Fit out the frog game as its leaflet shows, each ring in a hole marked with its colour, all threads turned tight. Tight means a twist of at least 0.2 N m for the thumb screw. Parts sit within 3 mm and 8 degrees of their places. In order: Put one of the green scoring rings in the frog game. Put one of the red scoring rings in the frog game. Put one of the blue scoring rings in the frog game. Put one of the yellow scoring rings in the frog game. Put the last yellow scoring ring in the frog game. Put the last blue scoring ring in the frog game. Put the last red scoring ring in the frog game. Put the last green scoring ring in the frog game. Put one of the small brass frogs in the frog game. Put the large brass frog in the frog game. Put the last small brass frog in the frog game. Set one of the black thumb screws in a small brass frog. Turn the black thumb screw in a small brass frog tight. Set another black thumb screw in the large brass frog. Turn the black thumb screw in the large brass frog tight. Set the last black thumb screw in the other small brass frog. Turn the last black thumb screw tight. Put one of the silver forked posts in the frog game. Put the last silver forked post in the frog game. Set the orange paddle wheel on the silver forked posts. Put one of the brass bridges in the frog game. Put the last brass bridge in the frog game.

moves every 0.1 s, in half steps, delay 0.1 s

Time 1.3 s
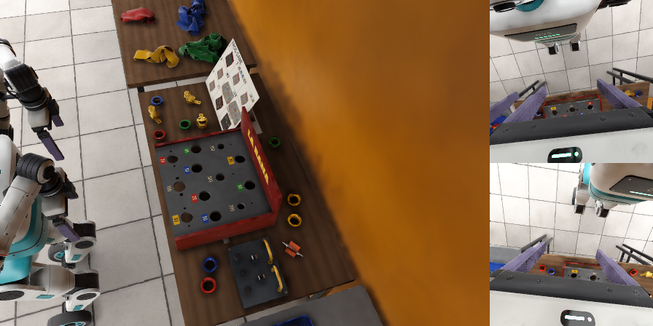C556 R390747364500600500473500596128e365704297 L367734424500600500473500596128e319692477

R500464500e500460500 L500464500e500460500
R500464500e500460500 L500462500e500460500
R500462500e500460500 L500460500e500460500
R500460500e500460500 L500460500e500460500
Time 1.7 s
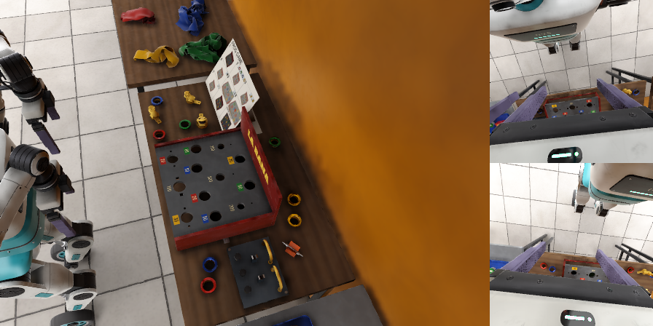C556 R390738364500600500473500596128e365695297 L367725424500600500473500596128e319683477

R500464500e502462499 L500466500e500460503
R500476500e502466496 L500476500e499464506
R500490500
hold
